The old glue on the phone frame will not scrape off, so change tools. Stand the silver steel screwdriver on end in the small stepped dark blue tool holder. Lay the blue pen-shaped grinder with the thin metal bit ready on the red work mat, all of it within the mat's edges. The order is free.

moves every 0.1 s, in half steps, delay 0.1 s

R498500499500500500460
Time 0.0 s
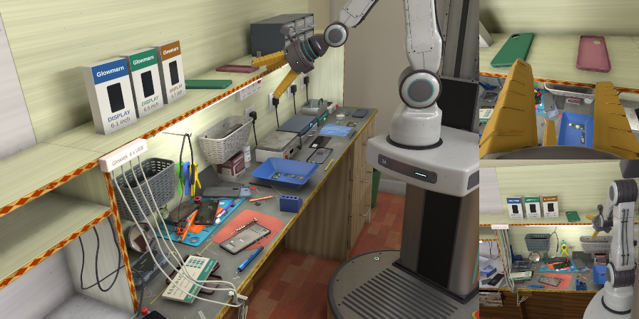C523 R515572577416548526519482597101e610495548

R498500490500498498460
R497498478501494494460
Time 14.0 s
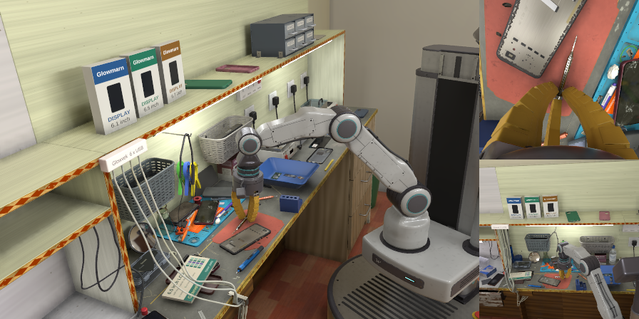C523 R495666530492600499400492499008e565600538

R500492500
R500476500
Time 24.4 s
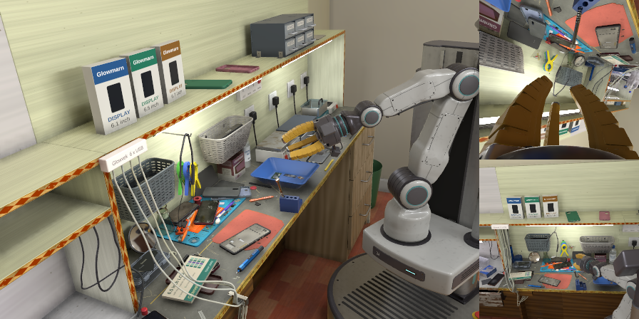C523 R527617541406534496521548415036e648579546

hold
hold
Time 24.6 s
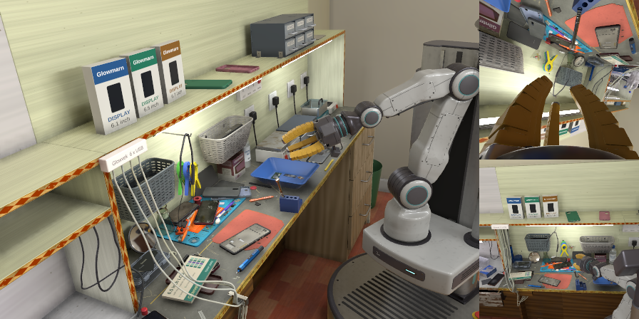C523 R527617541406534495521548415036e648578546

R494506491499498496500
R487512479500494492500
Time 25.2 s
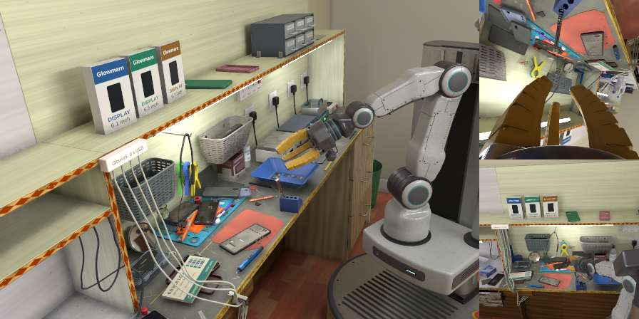C523 R522623531412546487535544418036e640576548

R453554407506478466500
R452556403507480463500
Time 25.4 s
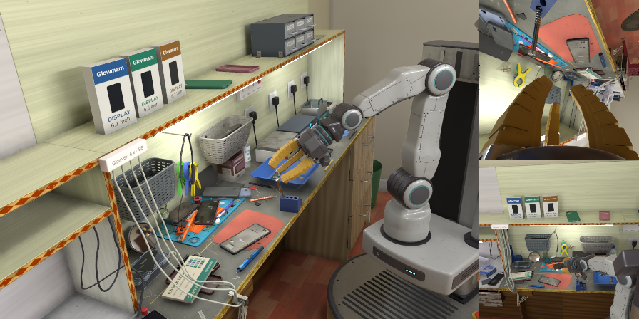C523 R517629521420558482547541422036e630574547

R452556403509482463500
R452556403510482465500
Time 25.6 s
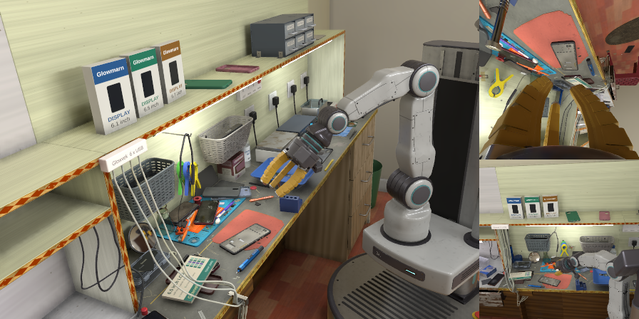C523 R511635511431569478559535427036e617574544

R454554404510484467500
R457552408511486469500
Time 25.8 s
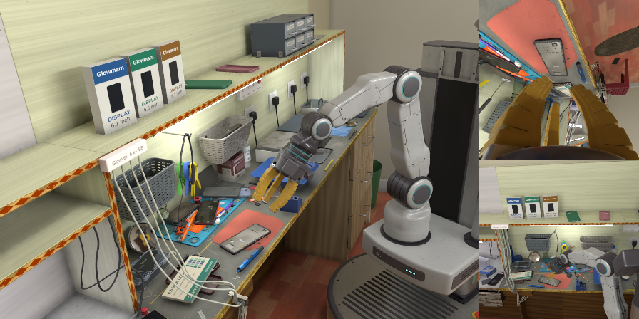C523 R506641501443579478567530433036e604575539

R462544421510488473500
R470534437509492479500
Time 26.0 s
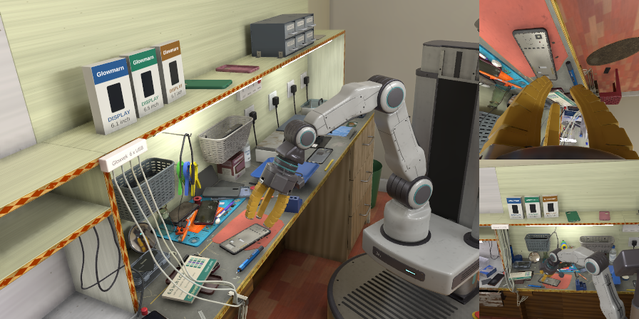C523 R501647491454586479574524437036e591579533

R479522456507494486500
R487514472504496491500
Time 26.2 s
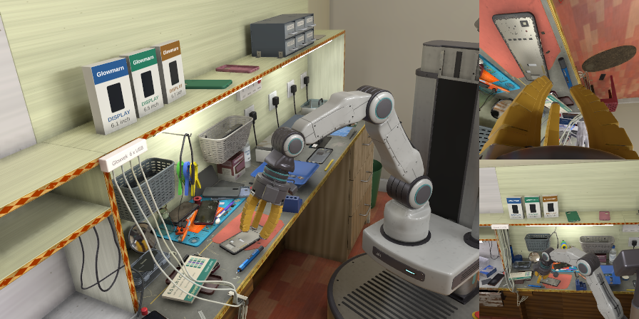C523 R498650485461590481577521440036e582584527

R494506485
hold
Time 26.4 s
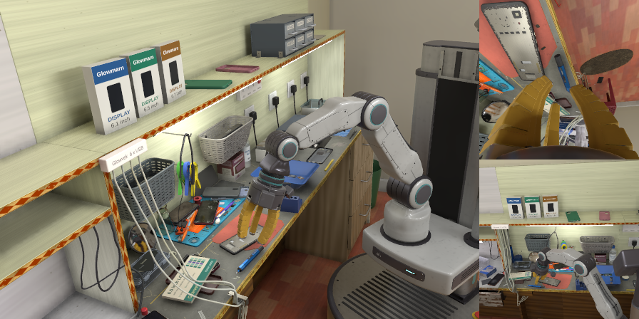C523 R497652483464592482579519441036e578587524

hold
hold
hold
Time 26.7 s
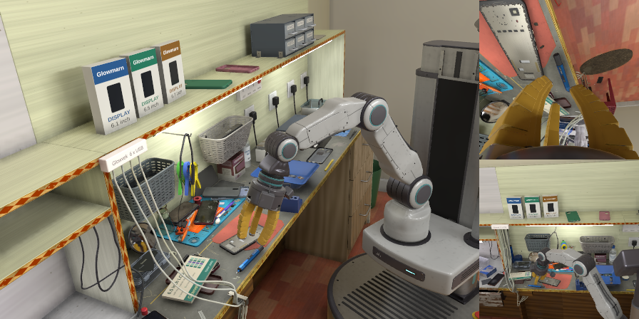C523 R497652482464591482579519441036e578588524

hold
R500498502
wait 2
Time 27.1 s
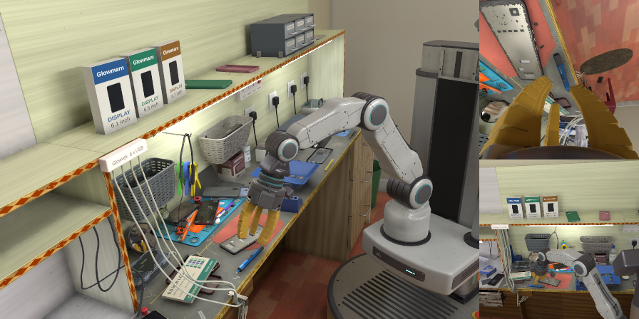C523 R497651483464591482579519441036e578587524

hold
R500502500501500496500
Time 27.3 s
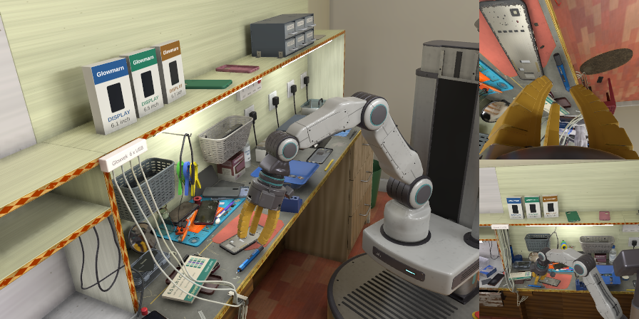C523 R497651483464591482579519441036e578587524

R500506500502500493500
R496512499505500488500
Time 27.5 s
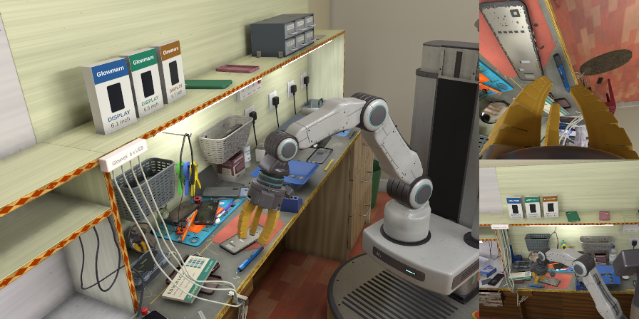C523 R497652483465592482579518441036e577588524

R493516498508500484500
R493522496511500477500
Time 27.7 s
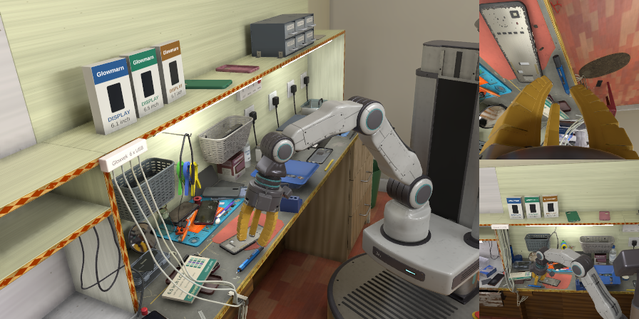C523 R497653482470594485580516442036e575590522

R492526494512500474500
R492528494512500474500
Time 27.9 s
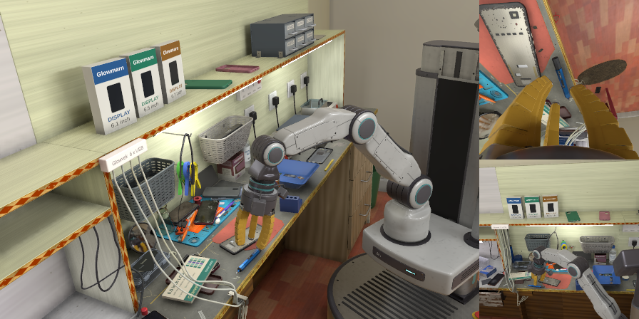C523 R496656482479597489581511442036e570595520

R493528496511500477500
R496530499508500484500
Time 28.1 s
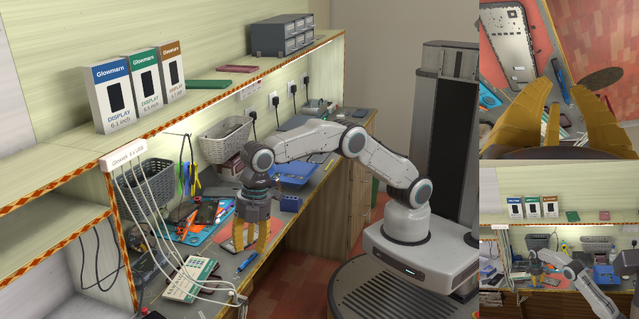C523 R495659481488599494582506443036e563602516

R500530500505500488500
R500524500504500491500
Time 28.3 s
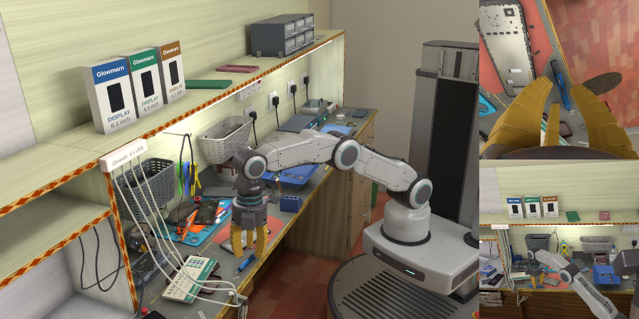C523 R495662481494600497582503443036e558610513

R500520500502500493500
R500512500
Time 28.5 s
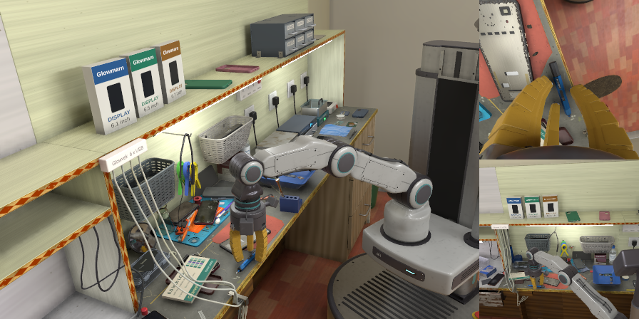C523 R495665481497600499582502443036e555614512

hold
hold
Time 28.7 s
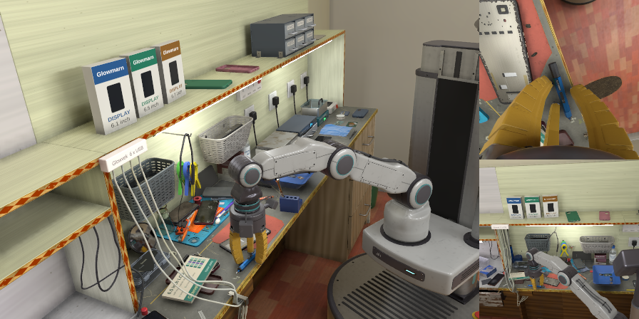C523 R495666481498600499582501443036e555615512

R500504502500500500490
R500506502500500500490
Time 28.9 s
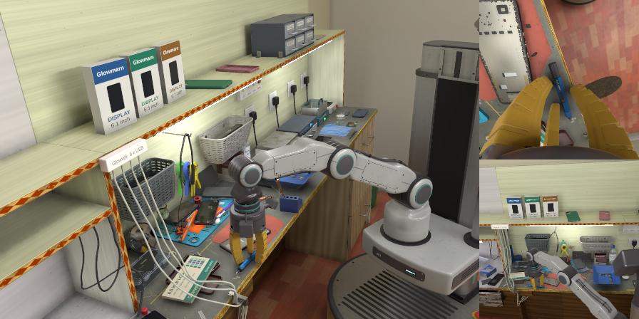C523 R495666481498600499582501443036e555615512

R500506502500500500490
hold
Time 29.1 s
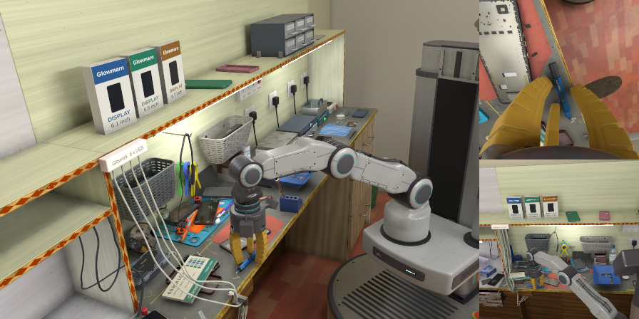C523 R495666481497600499582501443036e555614512

R500506500500500500490
R499506496500500500483
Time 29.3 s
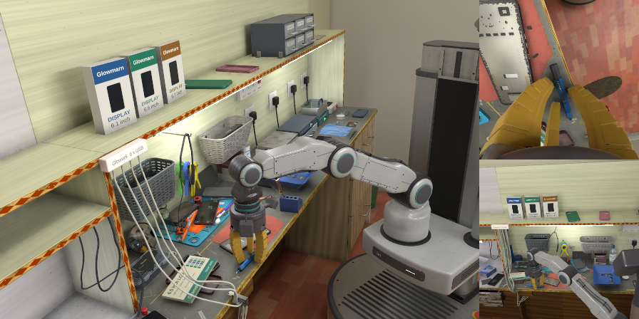C523 R495666481498600499582501443029e555614512

hold
hold
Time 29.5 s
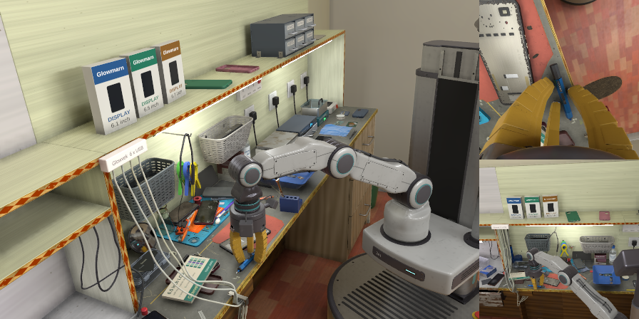C523 R495666481498600499582501443027e555614512

R499504496
hold
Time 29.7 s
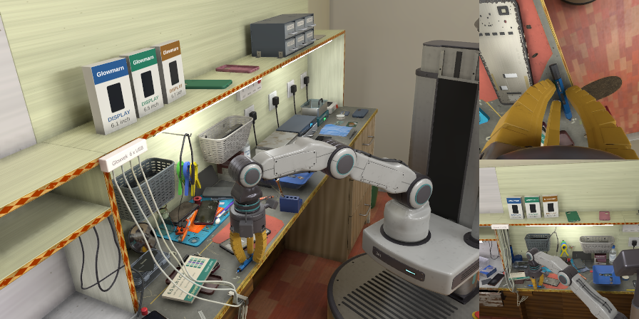C523 R495666481498600499582501443020e555615512

hold
R500500500
R500500500500500500492
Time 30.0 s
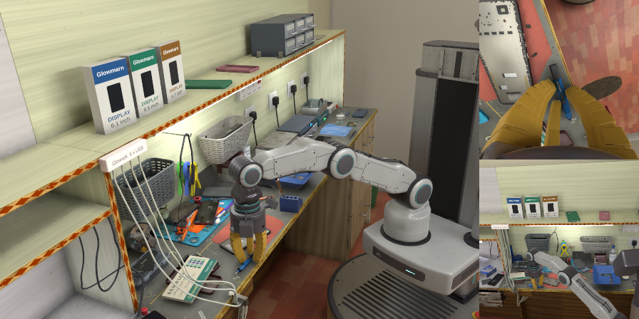C523 R495666481498600499582501443020e555615512

hold
hold
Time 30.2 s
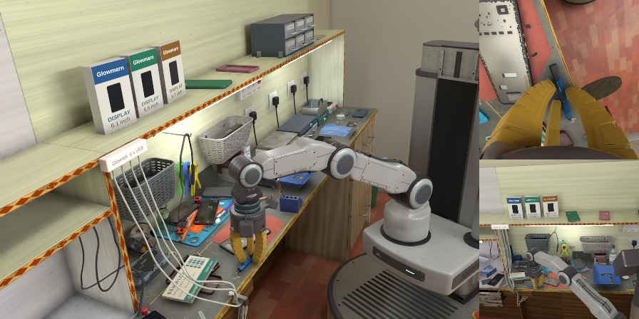C523 R495666481498600499582501443019e555615512

hold
R498504500
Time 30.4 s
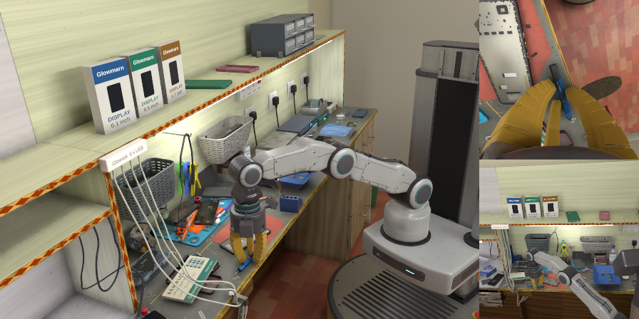C523 R495666481498600499582501443019e555615512

R498506500500500500504
hold
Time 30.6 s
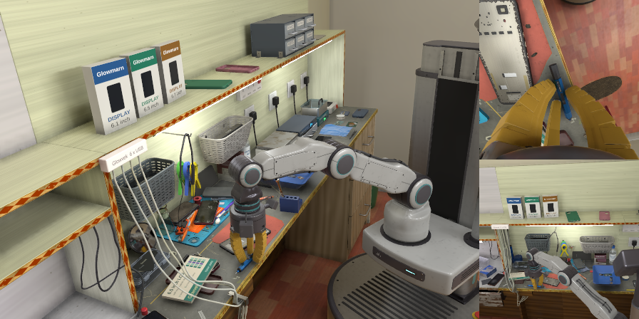C523 R495666481498600499582501443019e555615512

hold
hold
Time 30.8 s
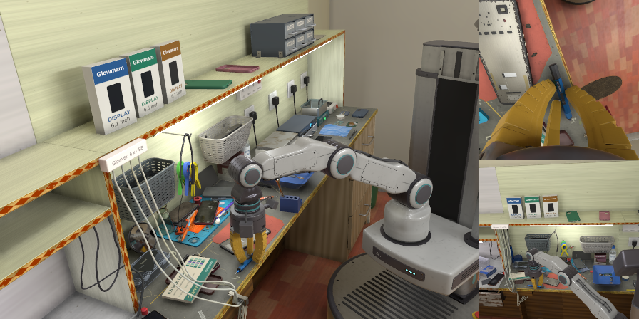C523 R495666481498600499582501443019e555615512

hold
hold
R498494500499500502500
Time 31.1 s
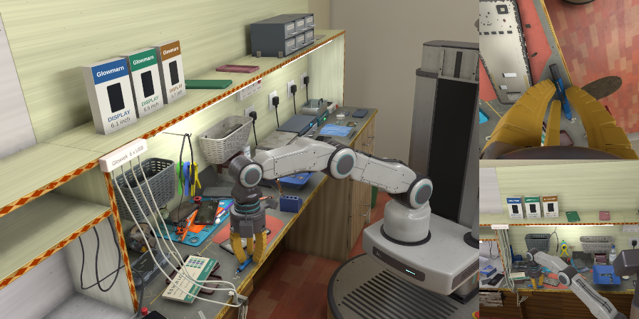C523 R495666481498600499582501443019e555615512

R498480500497500505500
R498458507494500510500
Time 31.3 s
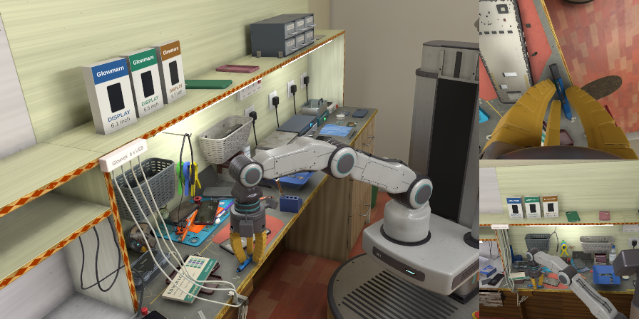C523 R495665481497600498582502443019e555614512

R496444517495500512500
R491452549497500511500
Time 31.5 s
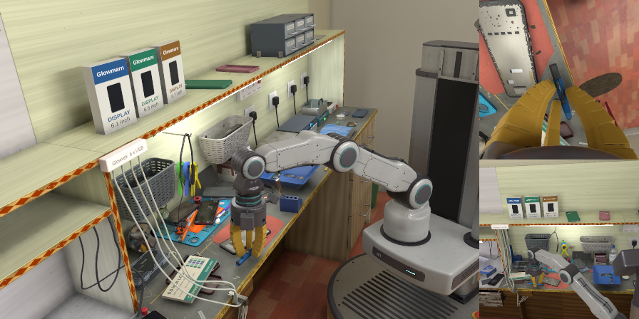C523 R494660482492600496582504443019e557611513

R487472583
R486486602501500504500
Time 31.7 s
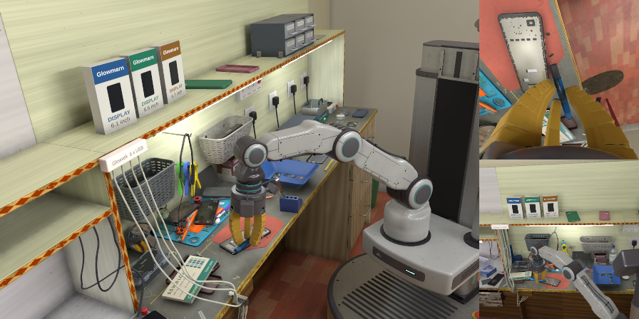C523 R493655488489599495582506443019e559605517

R485496609
R484498613502500501500
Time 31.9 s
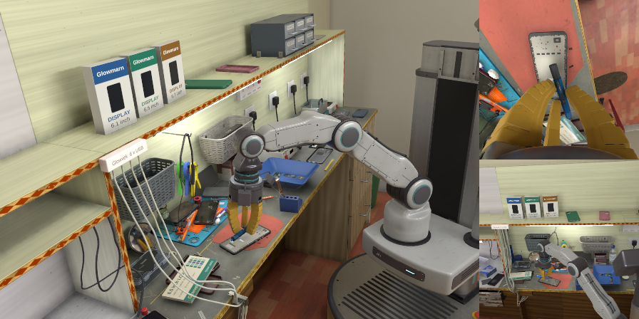C523 R492655500488599496582508443019e561601523

R484502611502500500500
R486514596503500497500
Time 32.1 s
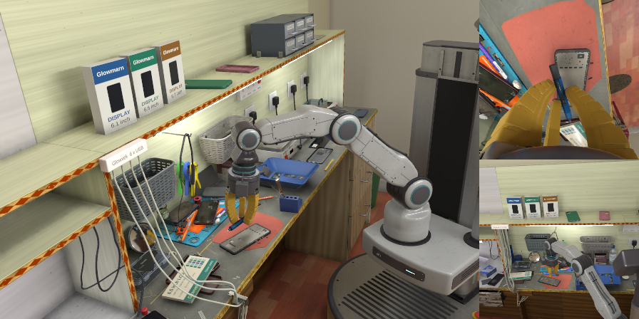C523 R490654512487599497582509443019e562598529

R488530577502500493500
R492540545503500489500
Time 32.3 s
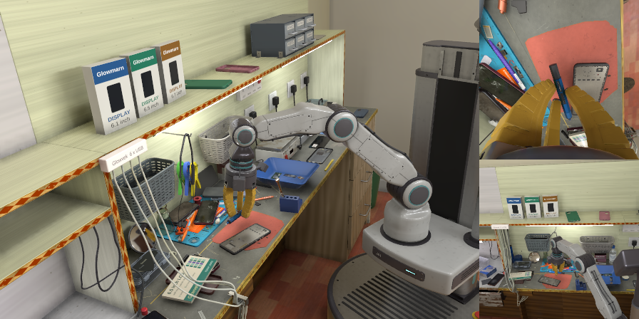C523 R488657522489599498582508443019e561598534

R498542517501500487500
R501534504502500491500
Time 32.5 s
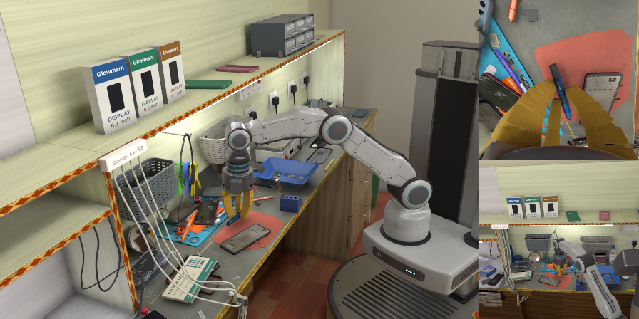C523 R488661526494600499582505443019e558600536

R500522502501500494500
R500510500
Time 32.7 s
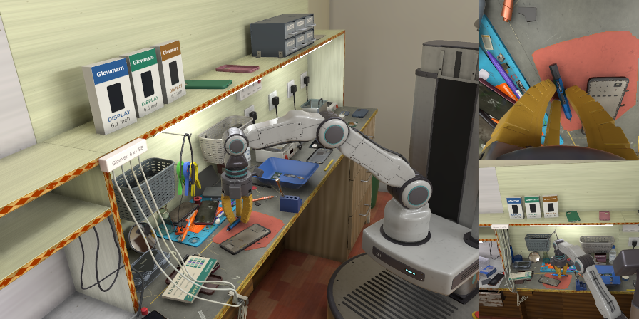C523 R488665526497600500582502443019e556603536

hold
hold
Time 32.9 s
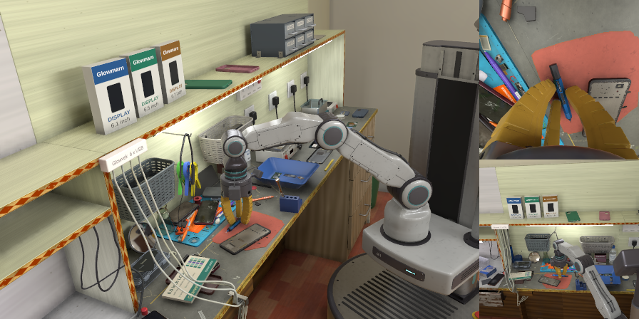C523 R488665526498600500582502443019e555604536

hold
hold
hold
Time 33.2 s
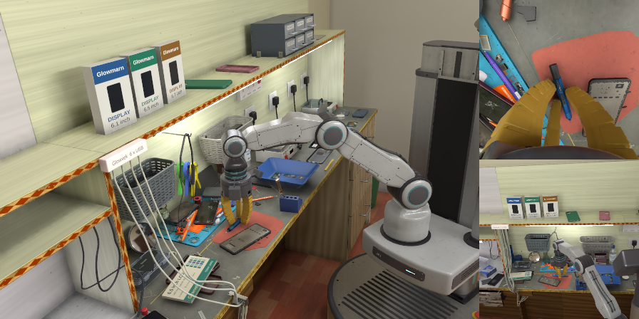C523 R488665526498600500582502443019e555604536

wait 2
R502502500500500500512
hold
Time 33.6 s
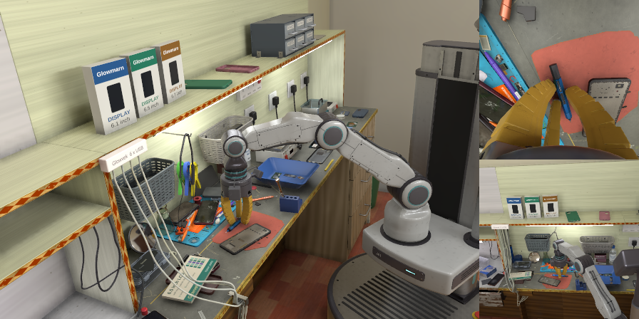C523 R488665526497600500582502443019e555604536

R500500500
hold
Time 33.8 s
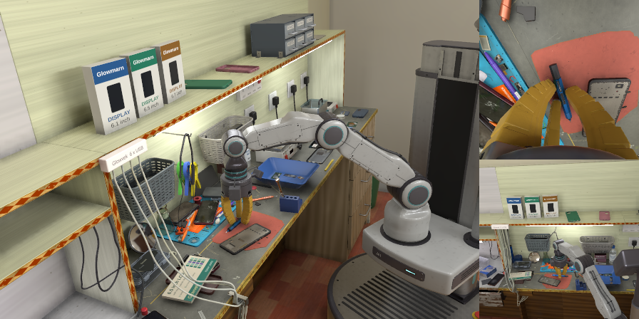C523 R488665526497600500582502443019e555604536

hold
hold
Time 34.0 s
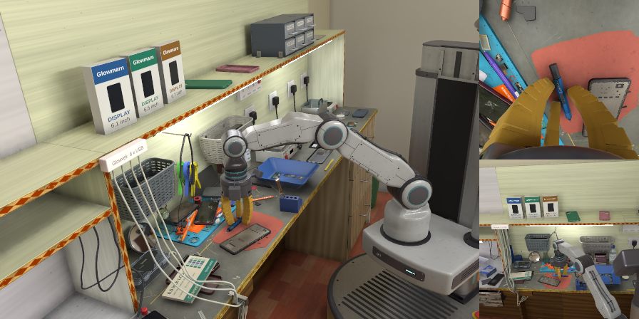C523 R488665526497600500582502443030e555604536

hold
R500494500500500502500
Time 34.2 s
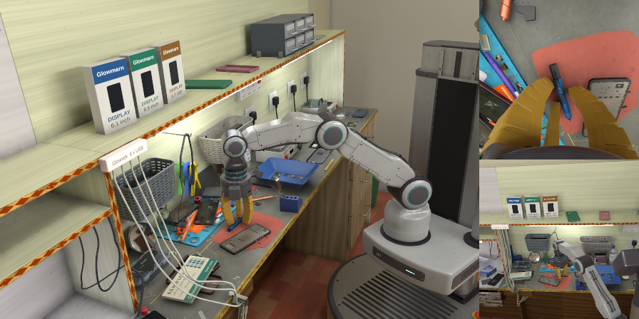C523 R488665526498600500582502443030e555604536

R500484500499500504500
R502470500498500511500
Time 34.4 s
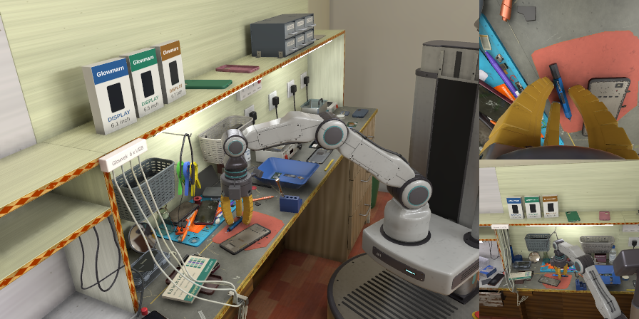C523 R488665526497600500582503443031e555604536

R504458499497500515500
R508452500497500521500
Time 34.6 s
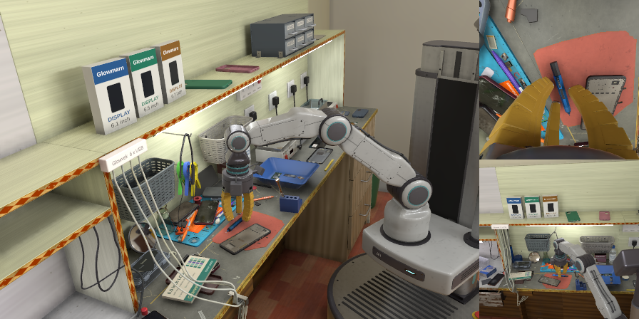C523 R488661526492600499582506443031e558601536

R511452503496500526500
R515452503496500528500
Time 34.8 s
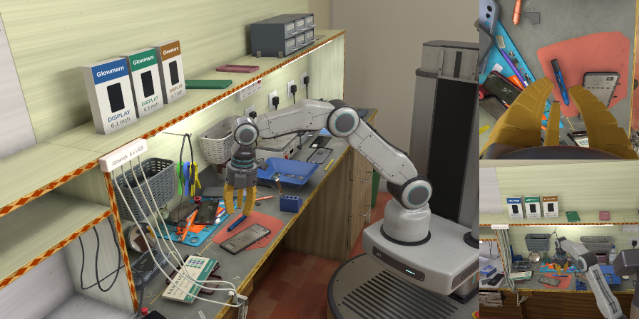C523 R489656526483599498581513443031e563595537

R517456502496500528500
R515464503495500524500
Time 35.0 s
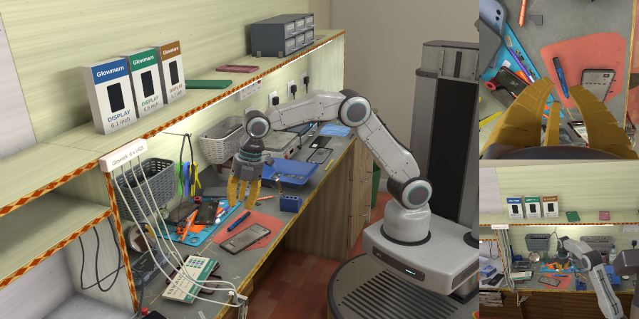C523 R491650526473596496580520443031e571589538

R511472503496500519500
R507480502497500513500
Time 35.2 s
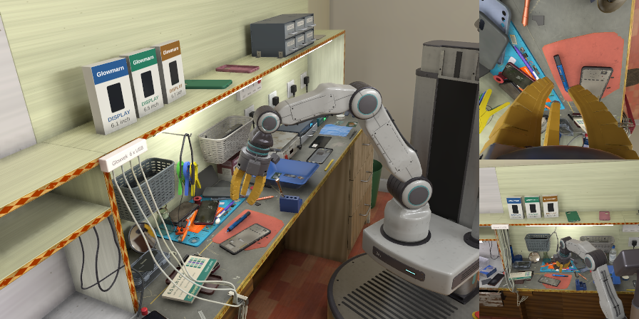C523 R492647527464593495577526443031e578584539

R504486501498500509500
R502494500
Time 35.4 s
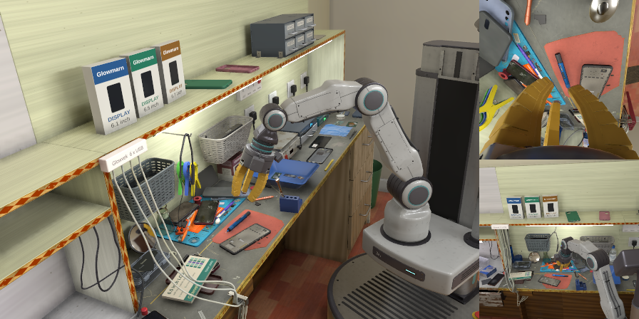C523 R493645527460591494576530442031e582582540

R500498500500500500500
hold
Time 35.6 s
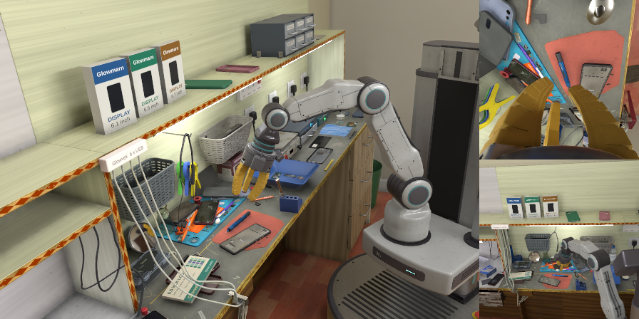C523 R493644527459591494576530442031e584582540

hold
hold
